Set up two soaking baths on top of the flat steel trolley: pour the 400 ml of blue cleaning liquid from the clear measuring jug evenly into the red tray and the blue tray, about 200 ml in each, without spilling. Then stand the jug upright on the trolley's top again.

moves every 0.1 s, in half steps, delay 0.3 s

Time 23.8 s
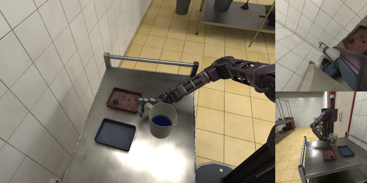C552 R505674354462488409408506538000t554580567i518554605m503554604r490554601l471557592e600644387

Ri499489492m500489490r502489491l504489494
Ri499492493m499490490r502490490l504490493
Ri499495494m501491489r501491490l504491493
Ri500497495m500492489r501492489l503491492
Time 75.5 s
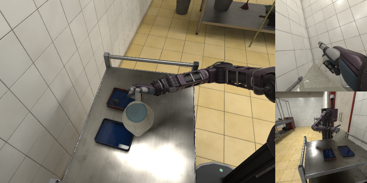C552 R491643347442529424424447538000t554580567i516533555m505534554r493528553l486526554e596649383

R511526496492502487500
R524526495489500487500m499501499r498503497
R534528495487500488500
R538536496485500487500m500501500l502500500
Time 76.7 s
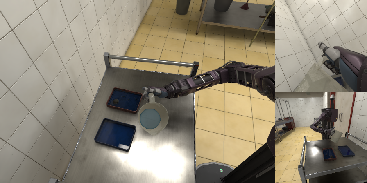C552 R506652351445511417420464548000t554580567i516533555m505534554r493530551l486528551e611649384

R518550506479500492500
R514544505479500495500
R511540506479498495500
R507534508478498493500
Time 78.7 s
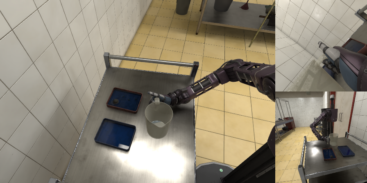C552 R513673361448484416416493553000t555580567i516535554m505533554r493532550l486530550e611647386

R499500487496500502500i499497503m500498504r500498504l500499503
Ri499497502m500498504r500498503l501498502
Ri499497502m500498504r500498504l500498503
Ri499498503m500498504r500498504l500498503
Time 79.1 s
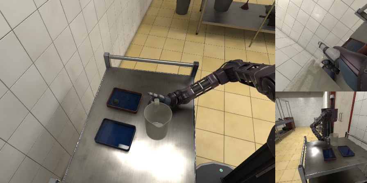C552 R513674361448484416415493553000t555580567i518532560m505531563r492530559l483530560e611648385

Ri499498503m500498504r500498504l498499504
Ri500498504m500499503r500498504l498499504
Ri500499504r500498504l498500504
Ri500499504m500500501r500499504l499500502
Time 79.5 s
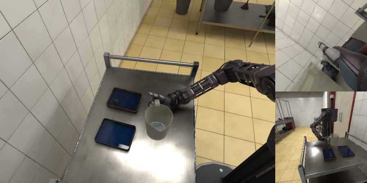C552 R513673360449482416415493553000t555580567i517528564m505529568r492528564l483527564e611648385

Ri500499504
Ri500499503
hold
R498502493i500500501
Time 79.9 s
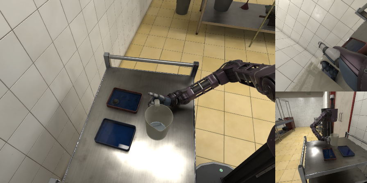C552 R513673360449482416415493553000t555580567i516527569m505528570r492526569l481527568e611648385

R498500496
hold
hold
hold
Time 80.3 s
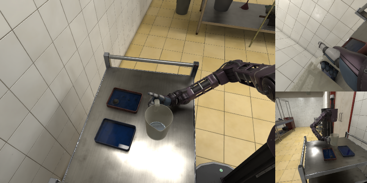C552 R513673361449482416415493553000t555580567i516526571m505528571r492526569l481527568e611648385

R498498493
R500494497
R497492500
R494494501
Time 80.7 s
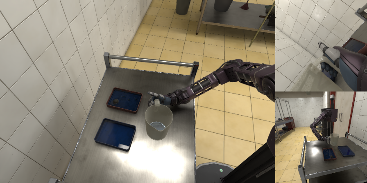C552 R513673361449482416415493553000t555580567i516526572m505528571r492526569l481527568e611648385

R488496499
R484496498
R481496496
R479494495
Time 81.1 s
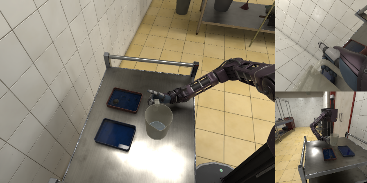C552 R512672363449482416415493553000t555580567i516526572m505528571r492526569l481527568e610646386

R479494495499500502500i499500500
R478492496
R482488501497498500500
R485484507496498502500
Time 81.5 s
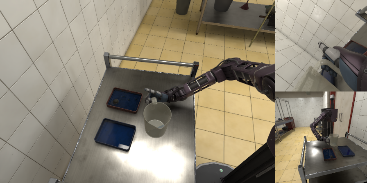C552 R509671365449482416415493553000t555580567i516526572m505528571r492526569l481527568e608646387

R491478508i501500501
R496476505i502500501
R501478496i502500501
R502484484496496502500i502501500
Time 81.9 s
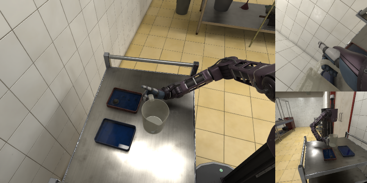C552 R505670369449482416415493553000t555580567i515526572m505528571r492526569l481527568e604645387

hold
Ri499501499
Ri497500499
hold
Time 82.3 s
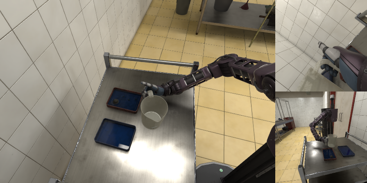C552 R505669373449482416415493553000t555580567i518526572m505528571r492526569l481527568e604642389

Ri498499500
Ri500499501
hold
R502492474i501500500
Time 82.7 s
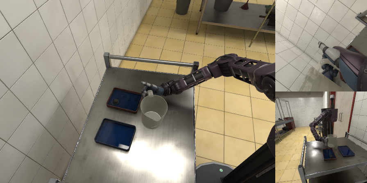C552 R505669373449482416415493553000t555580567i515526571m505528571r492526569l481527568e603642389

R502494477496498502500i501500500
R501498478496498499500i502501500
R500500480497496498500
R500502480497496498500i501501500
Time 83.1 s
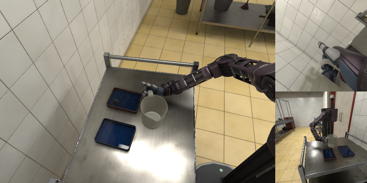C552 R505669373449482416415493553000t555580567i516526572m505528571r492526569l481527568e603642389

R500502480497496498500i500501500
R501500478i499500500
R501498476496496499500
R501494471i499499500
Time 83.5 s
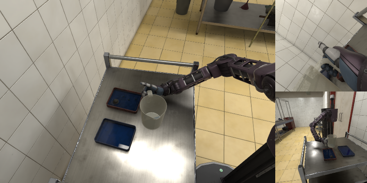C552 R505672375448484416415496553000t555580567i518527572m505528571r492526569l481527568e602642389

R502492467
R503488465496494502500l499500500
Rl499501500
hold
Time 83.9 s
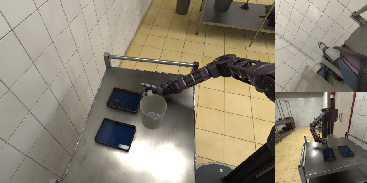C552 R505675376448486416415498553000t555580567i516526572m505528571r492526569l481527568e602642388

hold
Rl500499500
Rl501499500
R502480464
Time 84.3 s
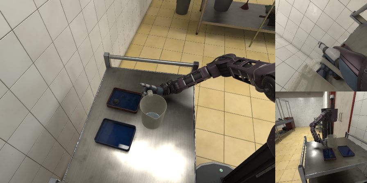C552 R505675376448487415415499552000t555580567i516526572m505528571r492526569l480527568e601642389

hold
hold
Rl499500500
hold
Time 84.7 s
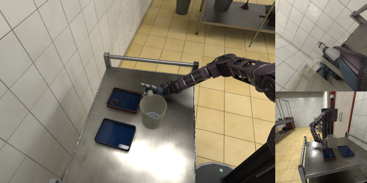C552 R505675376448487415415499552000t555580567i516526572m505528571r492526569l481527568e601642389

hold
Ri500500505m500502508r500503508l498504507
Ri501503507m500506510r499506510l497506508
Ri501507510m500506510r499507510l497507508
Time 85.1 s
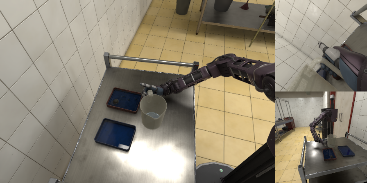C552 R505675376448487415415499552000t555580567i516526572m505528571r492526569l480527568e601642389

Ri501508510m500508510r499508510l498508507
Ri500509509m499509510r499509509l499509507
Ri500510509m499509509r500510509l499510506
Ri500511508m499511508r500511508l500511505
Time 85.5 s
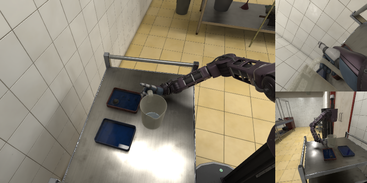C552 R505675376448487415415499552000t555580567i517530581m505533581r491532580l478533577e601642389

Ri500511507m500511508r500512507l499511504
Ri500512506m500512507r500512506l499512504
Ri500513505m500513506r500513505l499510503
Ri500512504m500514505r499514504l499508502
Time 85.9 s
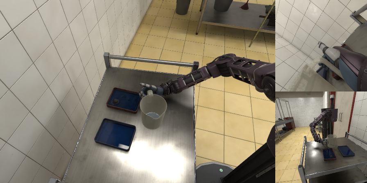C552 R505675376448487415415499552000t555580567i517543592m504545593r491544592l477546585e601642389

Ri500508503m500514504r499514503l500506502
Ri500505503m500515503r499514502l500505502
R502482467i500504503m500515502r500512501l500504501
R500480470i500504502m500513501r500509501l499504501
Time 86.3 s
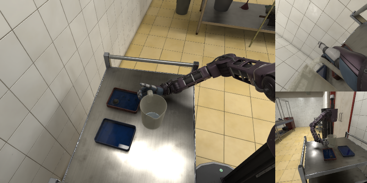C552 R505675376448487415415499552000t555580567i517558599m504562602r490561598l475558588e601642389

R497476480494496505500i500504502m500509501r500507501l499504501
R494470491492494507500i500504502m500506501r500505501l499504501
R496460499492492507500i500504502r500505501l500504501
R498450503492490507500i500504502r500504501l500504500
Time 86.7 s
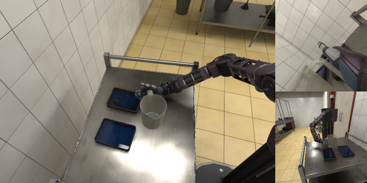C552 R505675377448487415415499552000t555580567i517564602m504580604r490576600l475564590e601642389

R504438505i500505501r500504501l500504500
R512426501492490507500i500505501r500503501l500504500
R524416498494490508500i500505501l500503500
R541412495497492508500i500504501l500503500
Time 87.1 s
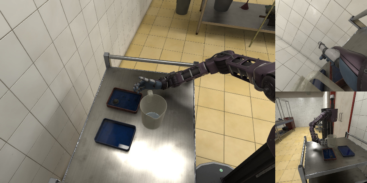C552 R503672386448487415415498552000t555579567i517569605m504584605r490582602l474569591e599639390

R558424493499494502500i500505500l500503500e516452519
R569448481495494494500i500505500l500503499e528462513
R572470476487498491500i500505500l499504499e526476509
R554488470489502484500i500504500l499504499e470438507
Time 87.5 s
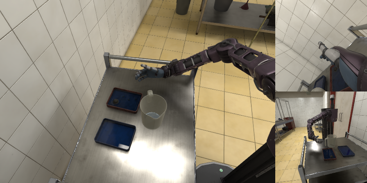C552 R507661397448487415415499552000t555580567i517576606m504584605r490584602l474574591e599627395

R497428420491490513500i500504500e367402489
R477354423491486536500l500504499
R498326469497496538500l500504498
R556396509503504510500
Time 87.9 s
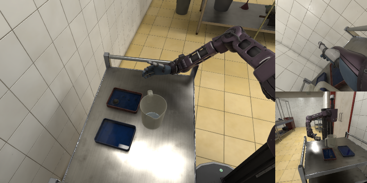C552 R515660396448487415414509551000t555580567i517582606m504584605r490584602l473579590e602615399

R604516500505502476500
R577536470l499502499
R537530450
hold
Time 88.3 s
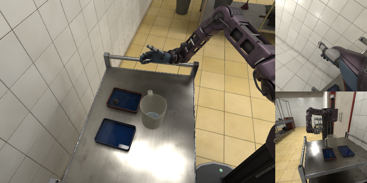C552 R515636399449482416415493553000t555580567i517584606m504584605r490584602l474581589e583588394

hold
hold
hold
hold
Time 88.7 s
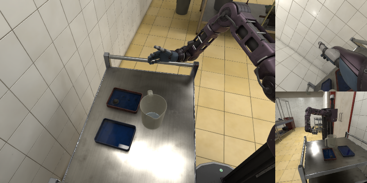C552 R521640401448487416415498553000t555580567i517584606m504584605r490584602l473581589e589586395

R507510443
hold
hold
hold
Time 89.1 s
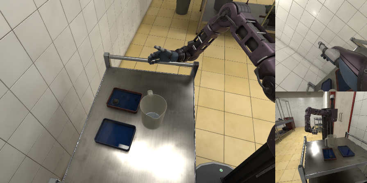C552 R521640401448487416415498553000t555580567i517584606m504584605r490584602l473582589e589586395

hold
hold
hold
hold
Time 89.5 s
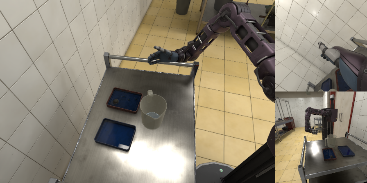C552 R521640401448487416415498553000t555580567i517584606m504584605r490584602l473582589e589587395

hold
hold
hold
hold
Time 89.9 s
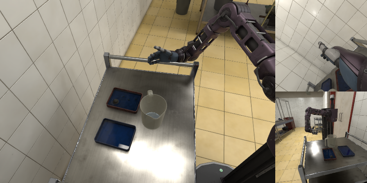C552 R521640401448487416415498553000t555580567i517584606m504584605r490584602l473582589e589587395

hold
hold
hold
hold
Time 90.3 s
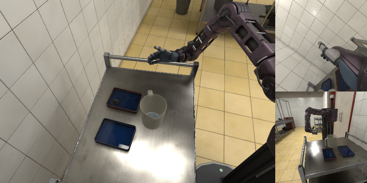C552 R521640401448487416415498553000t555580567i517584606m504584605r490584602l473582589e589587395

hold
hold
hold
hold
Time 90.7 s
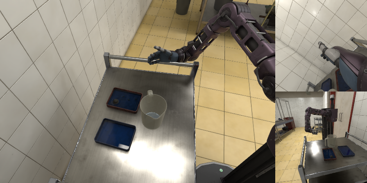C552 R521640401448487416415498553000t555580567i517584606m504584605r490584602l473582589e589587395

done
